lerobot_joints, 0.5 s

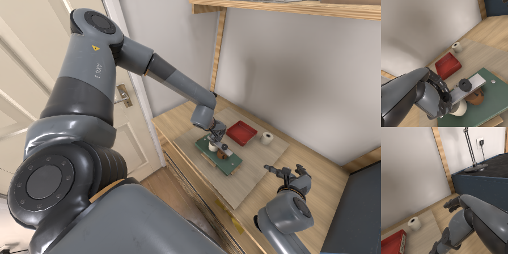R joints 3 44 -50 131 -32 -81 145, 496 -141 166, 71 39 -59, 48 -88 0, 96, tips 17 -13 122, 29 106 123, 6 107 125, -13 40 67. L joints 108 68 -125 114 -122 30 -107, 516 150 128, -1 1 -100, -96 28 1, 20, tips 17 -27 123, 25 -64 124, 6 -64 124, -13 -40 64. Torso joints 675. Base. Camera 116 43 639, 57 37 -73, 55 -84 0
{"right_j1.pos": 2.9, "right_j2.pos": 43.9, "right_j3.pos": -50.3, "right_j4.pos": 131.3, "right_j5.pos": -31.8, "right_j6.pos": -80.7, "right_j7.pos": 144.9, "right_grip.pos": 100, "right_thumb_x.pos": 16.9, "right_thumb_y.pos": -13.0, "right_thumb_z.pos": 121.8, "right_index_x.pos": 29.1, "right_index_y.pos": 106.0, "right_index_z.pos": 123.5, "right_middle_x.pos": 5.6, "right_middle_y.pos": 107.0, "right_middle_z.pos": 124.6, "right_ring_x.pos": -13.1, "right_ring_y.pos": 40.3, "right_ring_z.pos": 66.7, "left_j1.pos": 108.0, "left_j2.pos": 68.2, "left_j3.pos": -124.6, "left_j4.pos": 114.0, "left_j5.pos": -122.2, "left_j6.pos": 30.5, "left_j7.pos": -107.1, "left_grip.pos": 21, "left_thumb_x.pos": 16.6, "left_thumb_y.pos": -27.4, "left_thumb_z.pos": 123.1, "left_index_x.pos": 25.1, "left_index_y.pos": -64.0, "left_index_z.pos": 124.4, "left_middle_x.pos": 5.6, "left_middle_y.pos": -64.4, "left_middle_z.pos": 124.1, "left_ring_x.pos": -13.2, "left_ring_y.pos": -40.3, "left_ring_z.pos": 63.9, "t1.pos": 675.0, "forward.pos": 0.0, "left.pos": 0.0, "turn_left.pos": 0.0}

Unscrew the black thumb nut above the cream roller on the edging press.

{"right_j1.pos": 3.0, "right_j2.pos": 43.9, "right_j3.pos": -50.3, "right_j4.pos": 131.4, "right_j5.pos": -31.8, "right_j6.pos": -80.9, "right_j7.pos": 144.8, "right_grip.pos": 100, "right_thumb_x.pos": 16.8, "right_thumb_y.pos": -12.7, "right_thumb_z.pos": 121.9, "right_index_x.pos": 29.1, "right_index_y.pos": 105.9, "right_index_z.pos": 123.5, "right_middle_x.pos": 5.6, "right_middle_y.pos": 107.0, "right_middle_z.pos": 124.6, "right_ring_x.pos": -13.0, "right_ring_y.pos": 40.3, "right_ring_z.pos": 66.6, "left_j1.pos": 101.9, "left_j2.pos": 52.0, "left_j3.pos": -112.2, "left_j4.pos": 105.8, "left_j5.pos": -111.7, "left_j6.pos": 75.8, "left_j7.pos": -53.6, "left_grip.pos": 6, "left_thumb_x.pos": 20.4, "left_thumb_y.pos": -54.4, "left_thumb_z.pos": 113.2, "left_index_x.pos": 24.0, "left_index_y.pos": -49.7, "left_index_z.pos": 119.6, "left_middle_x.pos": 5.6, "left_middle_y.pos": -50.6, "left_middle_z.pos": 118.3, "left_ring_x.pos": -13.2, "left_ring_y.pos": -40.4, "left_ring_z.pos": 59.0, "t1.pos": 674.3, "forward.pos": 0.0, "left.pos": 0.0, "turn_left.pos": 0.0}
